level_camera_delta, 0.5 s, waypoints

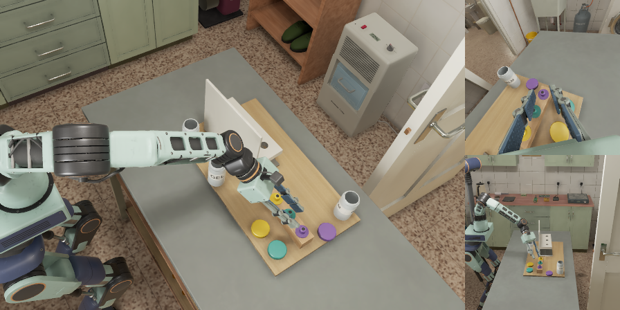R 241 1000 493, 69 68 -25, -33 -1 -94, 37. Base. Camera 1142, 7 83 56, 100 -8 0

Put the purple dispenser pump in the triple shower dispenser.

R539567492501500499501
